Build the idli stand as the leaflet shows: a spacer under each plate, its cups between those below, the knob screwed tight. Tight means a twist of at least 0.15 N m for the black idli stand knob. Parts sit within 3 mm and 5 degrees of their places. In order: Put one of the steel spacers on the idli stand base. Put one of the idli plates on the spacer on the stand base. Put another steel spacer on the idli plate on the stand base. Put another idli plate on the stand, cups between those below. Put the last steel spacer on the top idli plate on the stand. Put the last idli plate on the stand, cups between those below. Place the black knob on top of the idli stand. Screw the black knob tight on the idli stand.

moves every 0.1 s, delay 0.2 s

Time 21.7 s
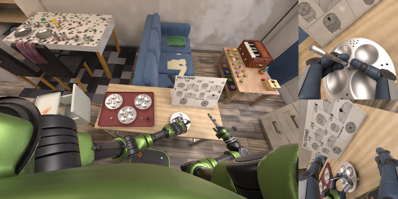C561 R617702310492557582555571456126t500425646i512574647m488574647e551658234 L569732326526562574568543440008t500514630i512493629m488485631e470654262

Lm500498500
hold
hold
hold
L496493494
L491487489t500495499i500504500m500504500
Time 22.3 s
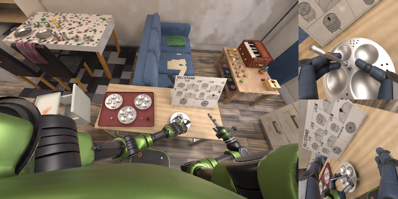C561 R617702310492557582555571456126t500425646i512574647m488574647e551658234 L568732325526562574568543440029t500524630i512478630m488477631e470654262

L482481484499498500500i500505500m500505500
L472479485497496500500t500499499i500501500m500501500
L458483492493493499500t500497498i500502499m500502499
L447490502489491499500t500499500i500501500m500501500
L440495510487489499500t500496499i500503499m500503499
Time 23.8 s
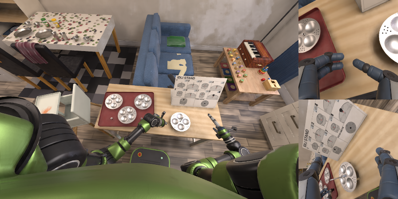C561 R617702310492557582555571456126t500425646i512574647m488574647e552658234 L521726327509584554585522452019t500518629i512483631m488483631e441658246

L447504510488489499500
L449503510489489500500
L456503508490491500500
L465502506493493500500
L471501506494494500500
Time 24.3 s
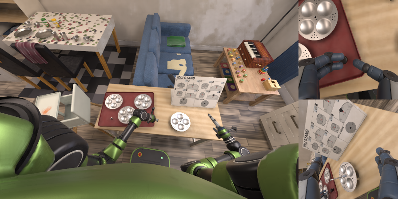C561 R617702310492557582555571456126t500425646i512574647m488574647e552658234 L500728331504592540592513462019t500518629i512483631m488483631e441658242

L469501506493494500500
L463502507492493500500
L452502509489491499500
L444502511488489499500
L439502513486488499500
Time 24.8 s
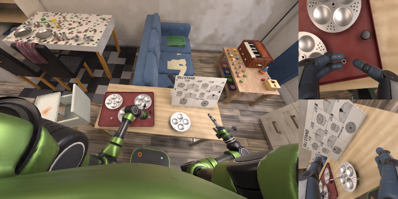C561 R617702310492557582555571456126t500425646i512574647m488574647e552658234 L485729334501596529595508470019t500518629i512483631m488483631e443658242

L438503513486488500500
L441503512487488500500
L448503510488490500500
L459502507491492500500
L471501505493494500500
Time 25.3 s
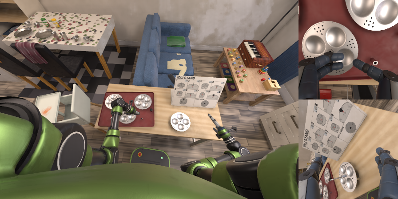C561 R617702310492557582555571456126t500425646i512574647m488574647e552658234 L459731339500600510599501486019t500518629i512483631m488483631e446658252

L483500502
hold
hold
hold
hold
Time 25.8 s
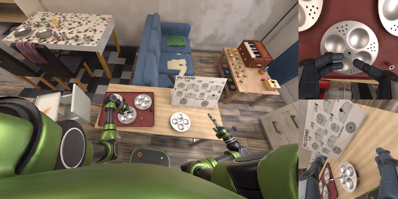C561 R617701310492557582555571456126t500425646i512574647m488574647e552658234 L447731341500600500600500494019t500518629i512483631m488483631e445658259

hold
hold
L501500500
hold
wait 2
L500506499
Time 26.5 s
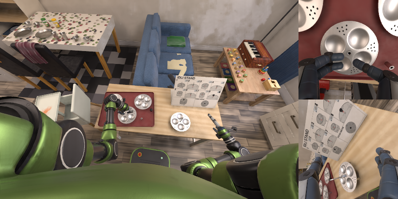C561 R617701310492557582555571456126t500425646i512574647m488574647e552658234 L447731341500600500600500494019t500518629i512483631m488483631e445658259

L500513499
L501518498
L501518498
L500516498
L500512499
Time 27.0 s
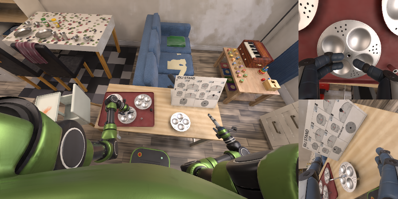C561 R617701310492557582555571456126t500425646i512574647m488574647e552658234 L448736341500600500600500494019t500518629i512483631m488483631e444658260

L500510499
L500508499
L500505499
L499503499
hold
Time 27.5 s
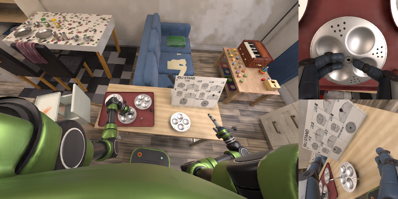C561 R617701310492557582555571456126t500425646i512574647m488574647e552658234 L448741341500600500600500494018t500518629i512483631m488483631e444658261

Lt500498502i500504500m500504500
Lt500497501i500505500m500505500
Lt500497501i500505500m500505500
Lt500496501i500505500m500505500
Li500505500m500505500
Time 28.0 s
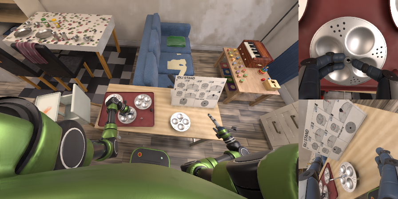C561 R617702310492557582555571456126t500425646i512574647m488574647e552658234 L448741341500600500600500494014t500516628i512485631m488485631e444658262

Lt500497501i500505500m500505500
Lt500497502i500505500m500500499
Lt500496501i500501500
Lt500497498i500504497m500504497
Lt500492494i500508494m500509496
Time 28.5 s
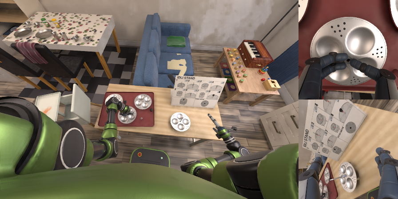C561 R617702310492557582555571456126t500425646i512574647m488574647e552658234 L448741342500600500600500494005t500512629i512491631m488489631e444658262

Lt500489491i500512492m500512494
Li500511493m500511495
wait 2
L499498498
L499493498
L500488499
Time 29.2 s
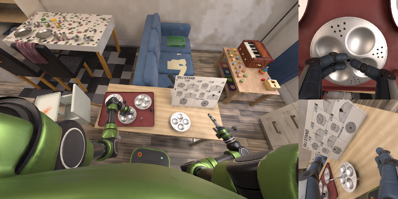C561 R617702310492557582555571456126t500425646i512574647m488574647e552658234 L448741341500600500600500494005t500512628i512491631m488489630e444658262

L501484499
L506477498
L514472497500501500500
L531473495500502500500
L547477493500504500500
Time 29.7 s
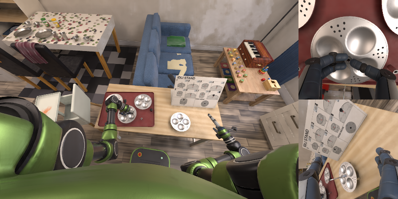C561 R617701310492557582555571456126t500425646i512574647m488574647e552658234 L449735341500600500600500494005t500512628i512491631m488489631e445658259

L558481490500505500500
L563482489500505500500
L563481489500505499500
L561480489500504499500
L553481491500504499500
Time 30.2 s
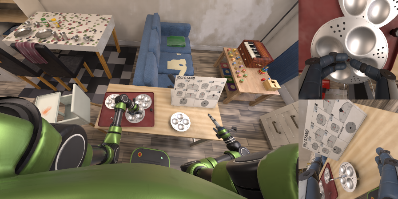C561 R617701310492557582555571456126t500425646i512574647m488574647e552658234 L471725338499600500599501488005t500512628i512491631m488489631e446658255

L544483493500503499500
L534485494500503499500
L529487495
L530486495500502499500
L536485494500503499500
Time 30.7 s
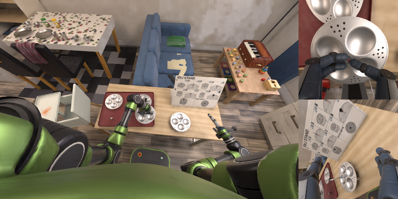C561 R617702310492557582555571456126t500425646i512574647m488574647e552658234 L490719335499600500599501483005t500512628i512491631m488489631e447658255

L546482493500504499500
L553480491500504499500
L552481491500504500500
L546485492500503500500
L536489494500503499500
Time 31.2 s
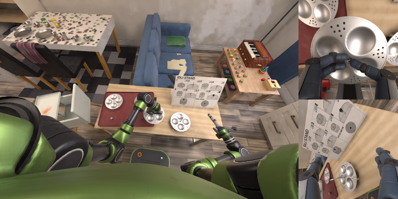C561 R617701310492557582555571456126t500425646i512574647m488574647e552658234 L508712332499600500598501478005t500512628i512491631m488489631e451658259

L530492494
L531492494500503499500
L537491493500503500500
L548490492500504500500
L557491491500504499500
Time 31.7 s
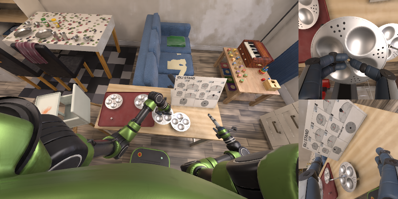C561 R617702310492557582555571456126t500425646i512574647m488574647e552658234 L527707329499600500596501474005t500512628i512491631m488489631e457657265

L562493490500505499500
L563495489500505499500
L558496490500505499500
L550498491500504499500
L537501493
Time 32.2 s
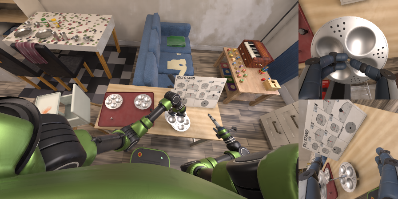C561 R617702310492557582555571456126t500425646i512574647m488574647e551658234 L553704325499600500594501467005t500512628i512491631m488489631e470652273

L525505495500502499500
L513510497
L505512498
L500509499
L499504499
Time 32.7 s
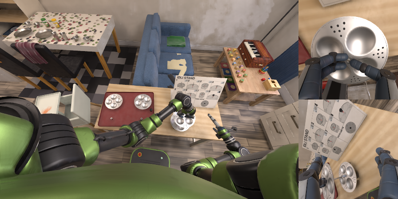C561 R617702310492557582555571456126t500425646i512574647m488574647e551658234 L566707323499600500593501464005t500512628i512491631m488489631e481647277

hold
hold
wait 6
L498500500
L498503501500501500500
L499505501
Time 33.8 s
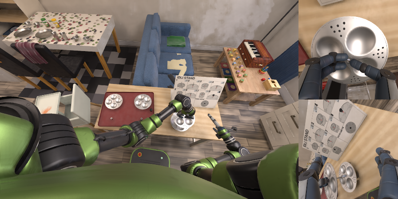C561 R617702310492557582555571456126t500425646i512574647m488574647e551658234 L567709323500600500593500463005t500512628i512491631m488489631e481647277

L499506500
L499506500
L499506499
hold
hold
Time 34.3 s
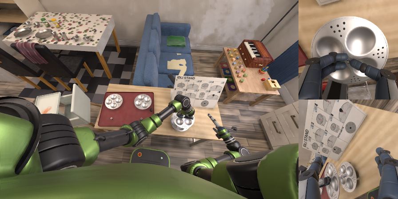C561 R617702310492557582555571456126t500425646i512574647m488574647e551658234 L566711324500600500593500463005t500512628i512491631m488490631e482647278

hold
L499508499
L499517499
L499527500
L499532500
L498531500
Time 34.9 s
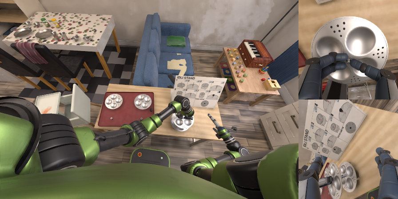C561 R617702310492557582555571456126t500425646i512574647m488574647e551658234 L567715324500600500593500463005t500512628i512491631m488490631e482646278

L498526499
L498518499
L499512499t500491495i500508495m500508496
L499506499t500497499i500503499m500503499
Lt500501500i500499500m500499500
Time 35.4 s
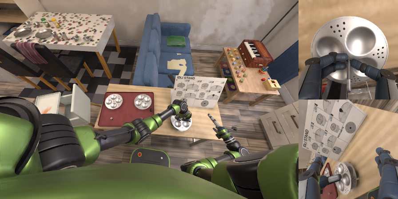C561 R617702310492557582555571456126t500425646i512574647m488574647e551658234 L566728324500600500593500463005t500512628i512491631m488490631e485644280

L498502499500501500500t500502500i500498500m500498500
Lt500504500i500496500m500496500
Lt500505500i500495500m500495500
Lt500512502i500487501m500488501
Lt500513502i500486500m500487501
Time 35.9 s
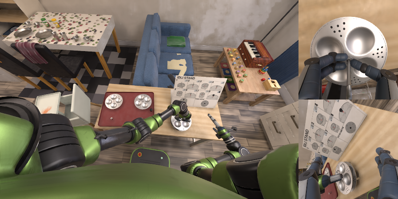C561 R617702310492557582555571456126t500425646i512574647m488574647e551658234 L567729324500600500593500462007t500513627i512490630m488489630e486644281

Lt500513503i500486501m500488501
Lt500510502i500491500m500491500
Lt500503502i500499500m500497501
Lt500497500i500504499m500503500
Lt500490497i500509498m500508499
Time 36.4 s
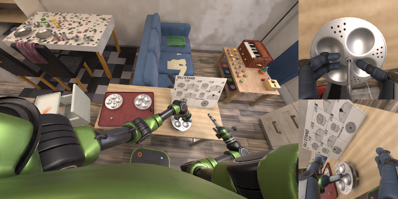C561 R617702310492557582555571456126t500425646i512574647m488574647e551658234 L567729324500600500592500462034t500526628i512474631m488476630e486644281

Lt500486494i500512496m500512497
Lt500488494m500510497
Lt500493497m500506498
L499498499t500508505i500494503m500493503
L499490499t500510507m500492504
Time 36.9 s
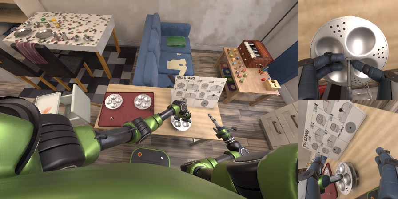C561 R617702310492557582555571456126t500425646i512574647m488574647e551658234 L566729324500600500592500462013t500515624i512485627m488485627e485644281

L499481499t500511506
L499467499t500504502
L498457499
L491452499502499500500t500499500
L481456500505499501500
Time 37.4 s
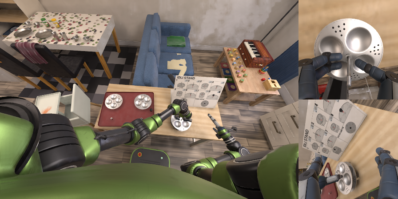C561 R617702310492557582555571456126t500425646i512574647m488574647e551658234 L566724324500600500592500462027t500523630i512479630m488479631e484645280

L464476501510499503500
L450496502515499504500
L442510502517499505500
L442513503517499504500
L450510502515499504500
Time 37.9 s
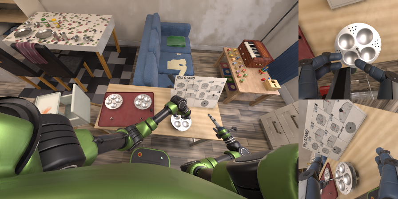C561 R617702310491557582555571456126t500425646i512574647m488574647e551658234 L556710324498599510593506463026t500522630i512479630m488479631e473652272

L460508502512499503500
L469506501510500503500
L472506501509500502500
L467508501511499502500
L459510502512499503500
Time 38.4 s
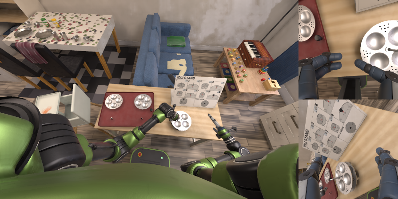C561 R617702310492557582555571456126t500425646i512574647m488574647e552658234 L536714326493595531593518467026t500522630i512479630m488479631e457657260

L456511502513499503500
L458511502512499503500
L466510501511499502500
L472510501509500502500
L472510501509500502500
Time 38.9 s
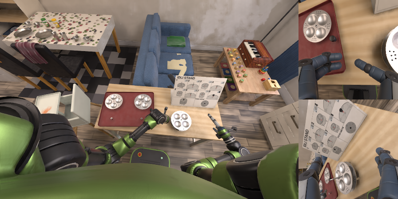C561 R617701310492557582555571456126t500425646i512574647m488574647e552658234 L520718328489588547592527472026t500522630i512479630m488479631e445658250

L466512501511499503500
L455515502514499503500
L447517502516499503500
L445516502516499503500
L450514502515499504500
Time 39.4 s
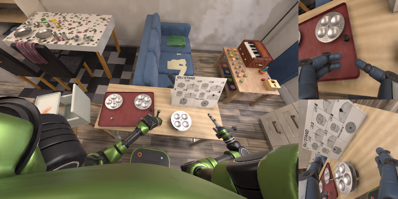C561 R617702310492557582555571456126t500425646i512574647m488574647e551658234 L505723329485579560591534478026t500522630i512479630m488479631e436657241

L461511502513499503500
L472508501509499502500
L484504500505500501500
L493501500503500501500
hold
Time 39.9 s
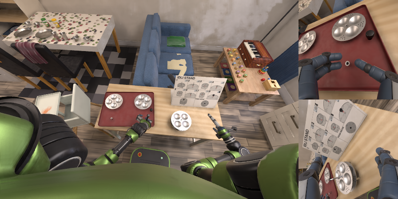C561 R617701310492557582555571456126t500425646i512574647m488574647e552658234 L485729331481564574590542486026t500522630i512479630m488479631e429654230

hold
hold
hold
hold
L500500500
hold
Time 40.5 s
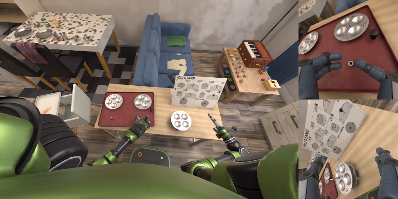C561 R617701310492557582555571456126t500425646i512574647m488574647e552658234 L484729331481562576589543488026t500522630i512479630m488479631e428654229

hold
L498506503
L496512505
L496517507
L496517506
L497516505
L498516502499500500500
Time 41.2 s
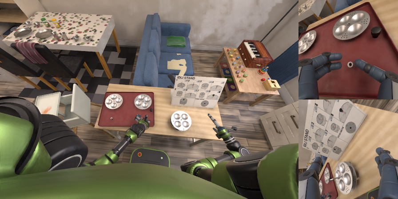C561 R617701310492557582555571456126t500425646i512574647m488574647e552658234 L483734333481562576590543488026t500522630i512479630m488479631e430655230

L499514500
L500513499
hold
L500504499
hold
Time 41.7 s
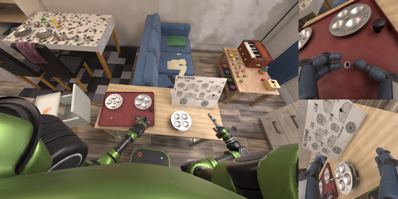C561 R617702310492557582555571456126t500425646i512574647m488574647e552658234 L482740334481563575589543487026t500522630i512479630m488479631e433656233

Lt500496500i500504501m500504500
Lt500495500m500505500
Lt500495500i500505500m500505500
Lt500495500i500505500m500505500
Lt500495500i500506500m500505500
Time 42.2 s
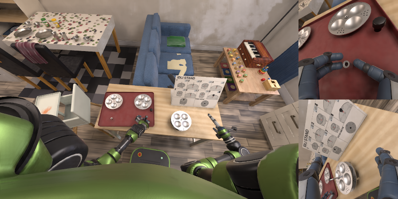C561 R617702310492557582555571456126t500425646i512574647m488574647e552658234 L482741334481563575590543487020t500519630i512482631m488482631e433656233

Lt500495500i500505500m500505500
Lt500495500i500505500m500505500
Lt500500499i500506500m500500499
Lt500501499m500500499
Li500506500
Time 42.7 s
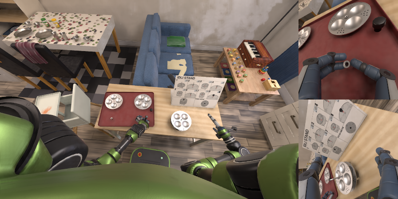C561 R617702310492557582555571456126t500425646i512574647m488574647e552658234 L482741334481563575590543487008t500513630i512489631m488487632e433656233

Lt500498499i500500499m500502499
Lt500496499i500501499m500503499
Lt500495498i500500498
Lm500503499
Lt500497499m500504498
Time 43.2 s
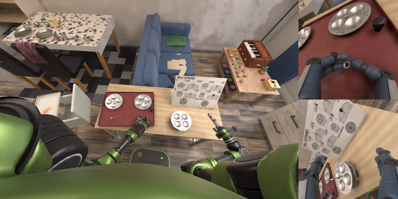C561 R617702310492557582555571456126t500425646i512574647m488574647e552658234 L482741334481563575590543487006t500513629i512493630m488487631e433656233

hold
hold
L499491500
L500482500
L504474499
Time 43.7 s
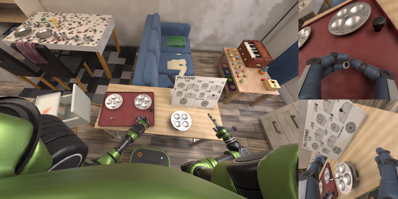C561 R617702310492557582555571456126t500425646i512574647m488574647e552658234 L482741334481563575590543487004t500512629i512494629m488487631e433656233

L509470498500502500500
L520465497501504500500
L530462497501506500500
L539459496500508500500
L544458496500509500500
